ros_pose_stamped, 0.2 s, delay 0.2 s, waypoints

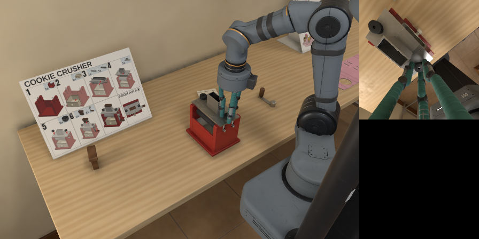R 399 11 163, 1 0 -100, -2 -100 0, 27. Base. Camera -187 591 872, 62 -40 -67, -55 -83 -1
pose: {position: {x: 0.3986, y: 0.0115, z: 0.1629}, orientation: {x: -1.000, y: 0.008, z: -0.006, w: 0.000}}
gripper: {position: 0.0274}
base: {forward: 0.0000, left: 0.0000, turn_left: 0.000}

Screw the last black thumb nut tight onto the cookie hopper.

pose: {position: {x: 0.3988, y: 0.0119, z: 0.1631}, orientation: {x: -0.956, y: 0.294, z: -0.003, w: 0.001}}
gripper: {position: 0.0232}
base: {forward: 0.0000, left: -0.0007, turn_left: 0.000}
